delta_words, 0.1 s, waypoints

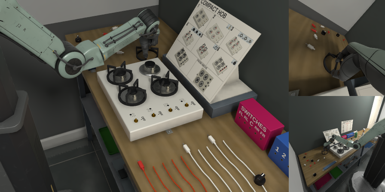R 14 696 1148, 1 100 9, 13 -9 99, 16, tips 20 32 148, 21 82 149, 8 52 80, -13 49 71. Base. Camera 1559, 0 64 77, 100 -1 0

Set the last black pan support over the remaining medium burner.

R left 1 tipaway 0 close 14t502522494i503478494m500500497r500500498 B500500500
